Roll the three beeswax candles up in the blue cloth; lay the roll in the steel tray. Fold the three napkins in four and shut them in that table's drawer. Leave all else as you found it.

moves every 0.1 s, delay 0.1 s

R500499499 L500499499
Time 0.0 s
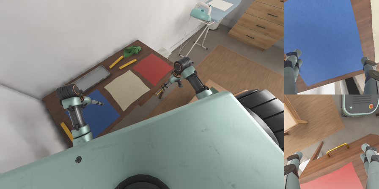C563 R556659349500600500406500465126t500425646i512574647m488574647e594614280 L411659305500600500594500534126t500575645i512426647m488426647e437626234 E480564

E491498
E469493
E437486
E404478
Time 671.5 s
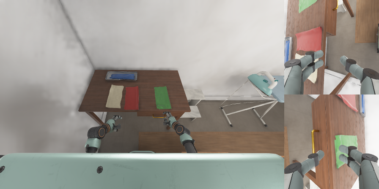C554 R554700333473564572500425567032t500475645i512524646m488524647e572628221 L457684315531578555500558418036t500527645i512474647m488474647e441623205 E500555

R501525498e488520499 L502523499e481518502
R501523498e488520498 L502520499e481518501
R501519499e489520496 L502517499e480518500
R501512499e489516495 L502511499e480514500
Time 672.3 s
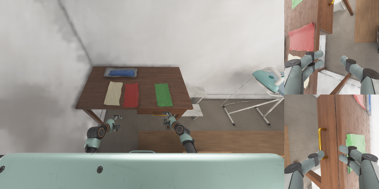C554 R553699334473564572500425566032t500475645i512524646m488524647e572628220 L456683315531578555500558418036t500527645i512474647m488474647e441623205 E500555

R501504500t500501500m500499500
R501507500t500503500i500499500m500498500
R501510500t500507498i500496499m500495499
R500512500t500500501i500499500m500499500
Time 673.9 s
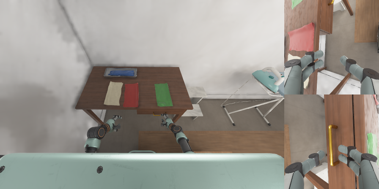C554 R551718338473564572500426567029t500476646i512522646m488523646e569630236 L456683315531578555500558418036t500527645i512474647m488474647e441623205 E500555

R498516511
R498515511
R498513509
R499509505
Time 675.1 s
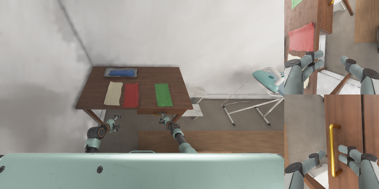C554 R550724343473564571500426567029t500476646i512522646m488523646e567630247 L456683315531578555500558418036t500527645i512474647m488474647e441623205 E500555

R499508504
R499508504
R499507503
R499507504500499500500
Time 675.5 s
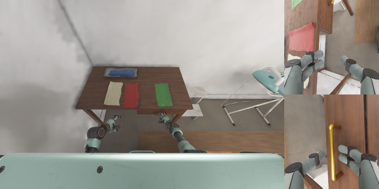C554 R549725345473564572500426567029t500476646i512522646m488523646e567629251 L456683315531578555500558418036t500527645i512474647m488474647e441623205 E500555

R500507503
R500506503
hold
hold
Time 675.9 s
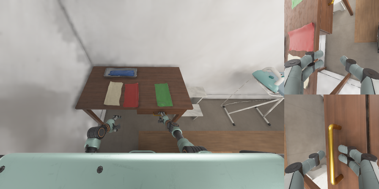C554 R548726346472565571499426567029t500476646i512522646m488523646e567628254 L456683315531578555500558418036t500527645i512474647m488474647e441623205 E500555

R501504500
hold
hold
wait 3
R500503500
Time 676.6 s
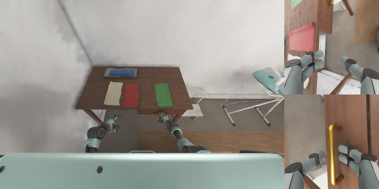C554 R548726346472565571499426567029t500476646i512522646m488523646e567628255 L456683315531578555500558418036t500527645i512474647m488474647e441623205 E500555

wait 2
R501504500t500502500i500499500m500499500
Rt500505500i500496500m500495500
Rt500505500
Rt500505500i500496500m500495500
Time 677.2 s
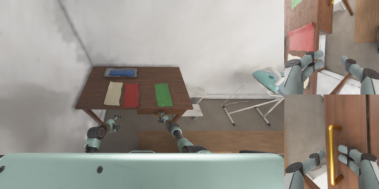C554 R548726346472565571499426567024t500479646i512521646m488520646e567628255 L456683315531578555500558418036t500527645i512474647m488474647e441623205 E500555

Rt500505500i500496500m500495500
Rt500505500i500496500m500495500
Rt500505500i500496500m500495500
Rt500505500i500496500m500495500
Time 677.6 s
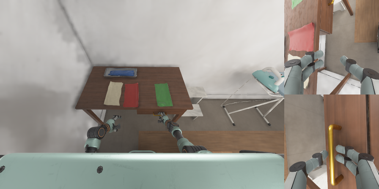C554 R548726346472565571499426567012t500486646i512515646m488514647e567628255 L456683315531578555500558418036t500527645i512474647m488474647e441623205 E500555

Rt500505500i500496500m500495500
R501503500500500501500t500500499i500496500m500495500
Rt500503499i500499500m500499500
Rt500515493i500491496m500491495
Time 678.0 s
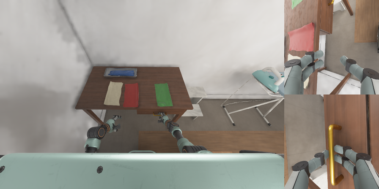C554 R548726346472564571500426567008t500486646i512513647m488511647e567628255 L456683315531578555500558418036t500527645i512474647m488474647e441623205 E500555

Rt500527486i500483492m500483491
Rt500531481i500478489m500478488
hold
hold
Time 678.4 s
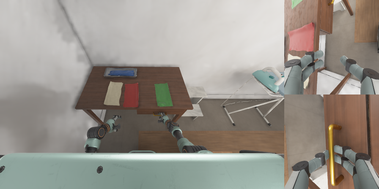C555 R548727346472565571500426567004t500490645i512511646m488509646e567628254 L456683315531578555500558418036t500527645i512474647m488474647e441623205 E500555

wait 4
R501502499
R501502497
R501502495
R501503492
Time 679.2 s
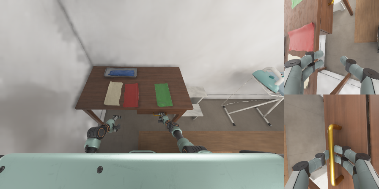C555 R548727345472565571500426567004t500490645i512512646m488509646e567628253 L456683315531578555500557418036t500527645i512474647m488474647e440623204 E500555

R501503490
R501502489
R501502489
R501503491
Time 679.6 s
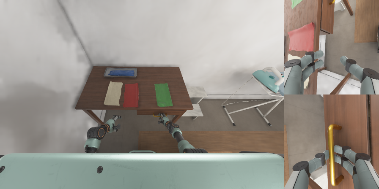C555 R548727343472565571500426567004t500490645i512512646m488509646e567629250 L456683315531578555500558418036t500527645i512474647m488474647e440623204 E500555

R501503491
R501502490
R501502490
R501502490
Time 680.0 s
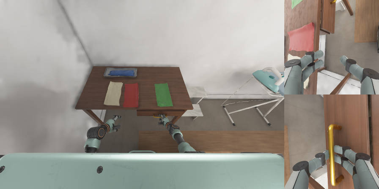C555 R548727340472564571500426567004t500490645i512512646m488509646e567629247 L456683315531578555500558418036t500527645i512474647m488474647e440623204 E500555

R501502490
R501502490
R501502491
R501502491
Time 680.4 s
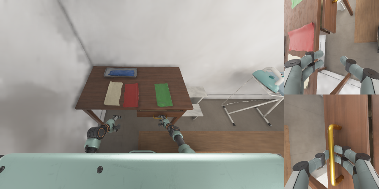C555 R548727338472565571500426567003t500490645i512512646m488509646e567630244 L456683315531578555500558418036t500527645i512474647m488474647e440623204 E500555

R500502490
R500502490
R501502490
R501502490
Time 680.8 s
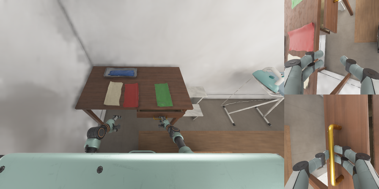C555 R548727335472565571500426567003t500490645i512512646m488509646e567630242 L456683315531578555500558418036t500527645i512474647m488474647e440623204 E500555

R500502490
R500502490
R500502490
R500502490
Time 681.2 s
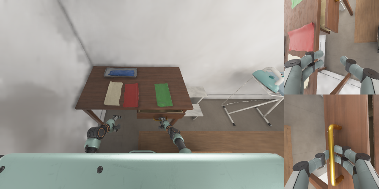C555 R548727333472565571500426567003t500490645i512512646m488509646e567630239 L456683315531578555500558418036t500527645i512474647m488474647e440623204 E500555

R500502490
R500502490
R500502490
R501502490
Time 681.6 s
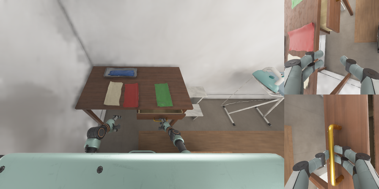C555 R548727330472565571500426567003t500490645i512512646m488509646e567630237 L456683315531578555500558418036t500527645i512474647m488474647e440623204 E500555

R500502489
R500502490
R500502490
R500502489
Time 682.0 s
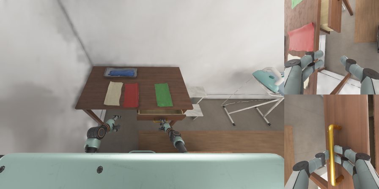C555 R548727328472564571500426567003t500490645i512512646m488509646e567630235 L456683315531578555500558418036t500527645i512474647m488474647e440623205 E500555

R500502489
R500502490
R500502490
R500502489
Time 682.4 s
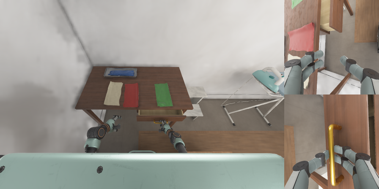C555 R548727326472564571500426567003t500490645i512512646m488509646e567630232 L456683315531578555500558418036t500527645i512474647m488474647e440623205 E500555

R500502489
R500502489
R500502490
R500502490
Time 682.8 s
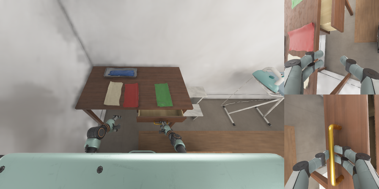C555 R548727323472564571500426567003t500490645i512512646m488509646e567630230 L456683315531578555500558418036t500527645i512474647m488474647e440623205 E500555

R500502490
R500502491
hold
hold
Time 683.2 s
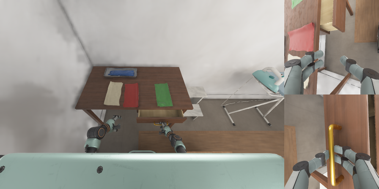C554 R548727322472564571500426567003t500490645i512512646m488509646e567630229 L456683315531578555500558418036t500527645i512474647m488474647e440623205 E500555

hold
R500502494
R500502492
R500502490
R500502489
R500502488
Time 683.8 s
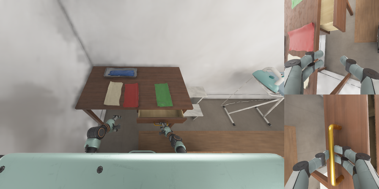C555 R548727321472564571500426567003t500490645i512512646m488509646e567629227 L456683315531578555500558418036t500527645i512474647m488474647e440623205 E500555

R500501489
R500501489
R500502489
R500502489
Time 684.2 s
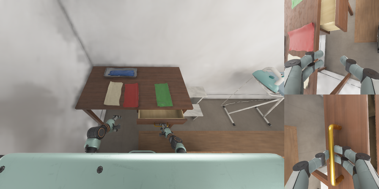C555 R548727318472564571500426567003t500490645i512512646m488509646e567629225 L456683315531578555500558418036t500527645i512474647m488474647e440623205 E500555

R500501489
R500501489
R500501489
R500501489
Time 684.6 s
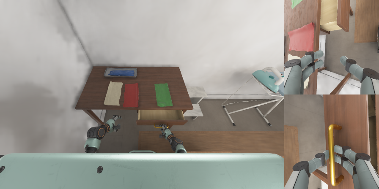C554 R548727316472564571500426567003t500490645i512512646m488509646e567629223 L456683315531578555500558418036t500527645i512474647m488474647e440623205 E500555

R500501489
R500501489
R500501489
R500501489
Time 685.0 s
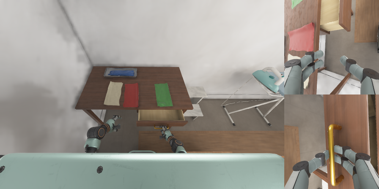C554 R548727313472564571500426567003t500490645i512512646m488509646e567628221 L456683315531578555500558418036t500527645i512474647m488474647e440623205 E500555

R500501489
R500501489
R500501489
R500501489
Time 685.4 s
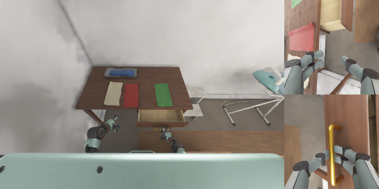C554 R548727311472564571500426567003t500490645i512512646m488509646e567628219 L456683315531578555500558418036t500527645i512474647m488474647e440623205 E500555

R500501489
R500501489
R500501488
R500501488
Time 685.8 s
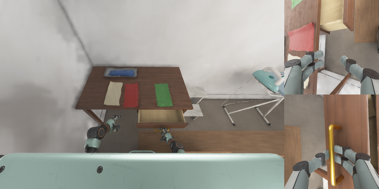C554 R548727308472564571500426567003t500490645i512512646m488509646e567627217 L456683315531578555500558418036t500527645i512474647m488474647e440623205 E500555

R500501489
R500501490
R500501489
R500501489
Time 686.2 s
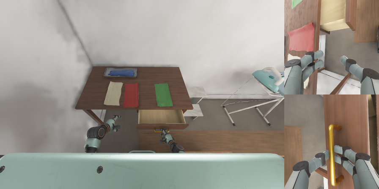C554 R548727306472564571500426567003t500490645i512512646m488509646e567627216 L456683315531578555500558418036t500527645i512474647m488474647e440623205 E500555

R500501488
R500501488
R500501489
R500501489
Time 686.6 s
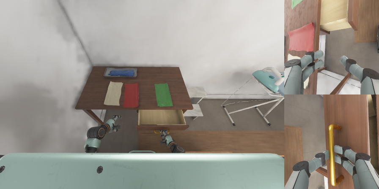C554 R548727303472564571500426567003t500490645i512512646m488509646e567626214 L456683315531578555500558418036t500527645i512474647m488474647e440623205 E500555

R500501489
R500501488
R500501488
R500501488
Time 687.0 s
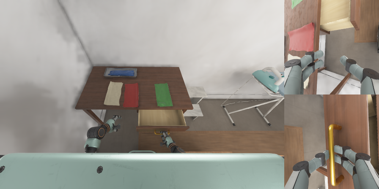C554 R548727300472564571500426567003t500490645i512512646m488509646e567626212 L456683315531578555500558418036t500527645i512474647m488474647e440623205 E500555

R500501489
R500501489
R500501489
R500501489
